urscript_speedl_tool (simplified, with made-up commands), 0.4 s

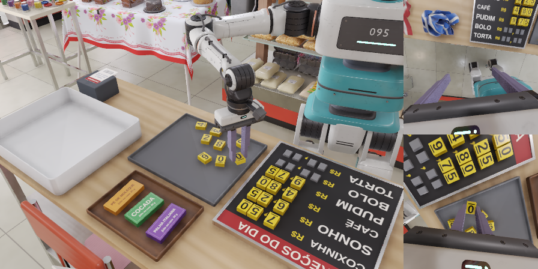R 79 676 767, 0 100 0, -93 0 -38, 27. L 576 415 748, 0 100 0, -93 0 36, 128. Base. Camera 1573, -3 61 79, 100 5 0

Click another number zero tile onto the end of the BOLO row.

right: speedl(in_tool([0.024, -0.047, -0.052, 0.00, 0.00, -0.89]), a=5)
right: rq_move(221)
left: speedl(in_tool([0.000, 0.000, 0.000, 0.00, 0.00, 0.00]), a=5)
left: rq_move(0)
set_base([0.000, 0.000, 0.000])
